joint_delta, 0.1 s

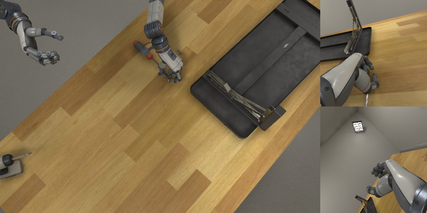R joints 56 53 -53 129 -159 33 -36, 466 -1 396, 22 98 0, 98 -22 0, 40, tips 15 19 124, 21 74 125, 4 75 126, -12 75 122, -28 77 109. L joints -10 25 6 114 0 -71 75, 424 331 17, 34 -19 -92, -49 -87 0, 8, tips 17 -30 106, 18 -63 108, 6 -44 74, -10 -40 66, -21 -39 59. Torso joints 689. Camera 956 315 1205, -33 -2 -94, 4 100 -3

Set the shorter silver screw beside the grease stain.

R500500500500500500500501t500500500i500500500m499500500r500500500l500501500 L496492496478490527503501t500500500i500501500m500500500r500500500l500500500
